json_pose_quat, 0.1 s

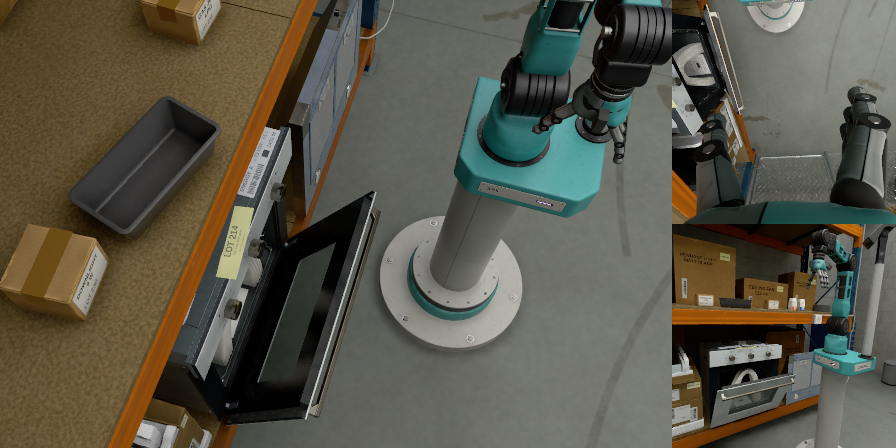R 288 52 1293, 0 0 -100, 0 100 0, 106, tips 0 -64 122, 19 62 123, 0 62 123, -19 62 123. Camera 991 -156 2175, -45 -11 -89, -28 96 2
{"arm": {"position": [0.288, 0.052, 1.293], "rotation": [0.000, 0.000, 1.000, 0.000], "gripper": 0.106, "thumb": [0.000, -0.064, 0.122], "index": [0.019, 0.062, 0.123], "middle": [0.000, 0.062, 0.123], "ring": [-0.019, 0.062, 0.123]}}

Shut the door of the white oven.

{"arm": {"position": [0.289, 0.049, 1.285], "rotation": [0.000, 0.018, 1.000, 0.000], "gripper": 0.100, "thumb": [0.000, -0.057, 0.122], "index": [0.019, 0.055, 0.123], "middle": [0.000, 0.055, 0.123], "ring": [-0.019, 0.055, 0.123]}}
